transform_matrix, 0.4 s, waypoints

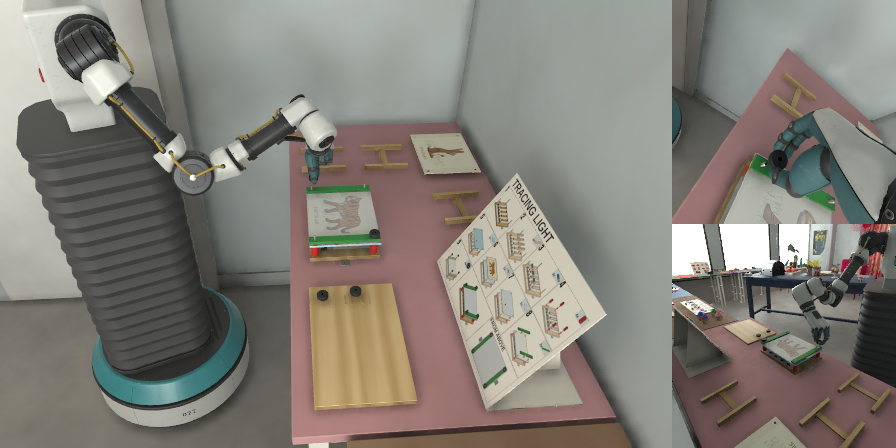R 492 -269 104, 0 -1 -100, 37 93 -1, 18, tips 15 29 124, 24 63 125, 6 61 125, -10 43 56, -22 42 51. Base. Camera 51 -1410 906, 32 71 -62, 91 -40 1
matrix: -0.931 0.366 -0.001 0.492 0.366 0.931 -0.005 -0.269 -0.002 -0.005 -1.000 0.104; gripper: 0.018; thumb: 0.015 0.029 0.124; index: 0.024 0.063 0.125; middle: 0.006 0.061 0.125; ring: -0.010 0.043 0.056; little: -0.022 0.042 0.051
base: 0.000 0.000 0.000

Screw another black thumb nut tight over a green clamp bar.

matrix: -0.930 0.367 -0.001 0.484 0.367 0.930 -0.006 -0.271 -0.001 -0.006 -1.000 0.093; gripper: 0.003; thumb: 0.017 0.046 0.119; index: 0.022 0.053 0.122; middle: 0.006 0.053 0.122; ring: -0.010 0.042 0.056; little: -0.022 0.041 0.051
base: 0.001 0.000 0.000
